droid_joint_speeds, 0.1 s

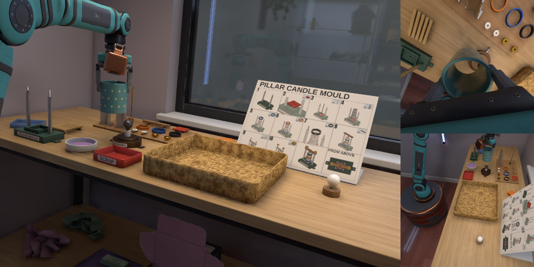R joints -14 15 77 0 87 147, 792 178 194, 0 -1 -100, 72 -69 0, 93. Camera -238 -645 377, 88 40 -24, 43 -90 9

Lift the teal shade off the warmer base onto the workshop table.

[-0.20, 0.07, 0.20, -0.01, -0.26, 0.29, 0.25]
